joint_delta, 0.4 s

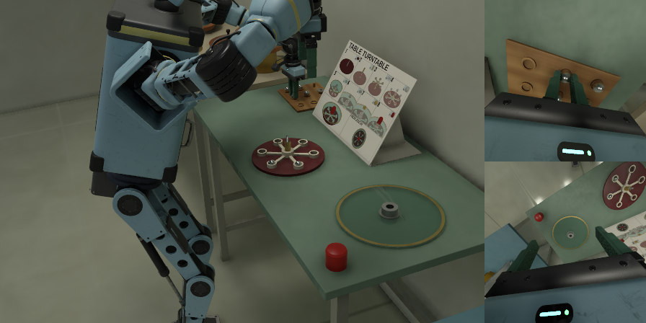R joints 145 57 -93 103 -63 112 -129, 396 -318 463, 0 0 -100, 0 100 0, 110. L joints 98 63 -109 79 -89 62 -146, 481 481 30, 0 -1 -100, -30 95 -1, 20. Torso joints 476. Base. Camera 169 -1629 976, 4 86 -50, 99 -8 -7

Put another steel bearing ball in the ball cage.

R500500500500500500500500 L557538518605477570567480 B500500500
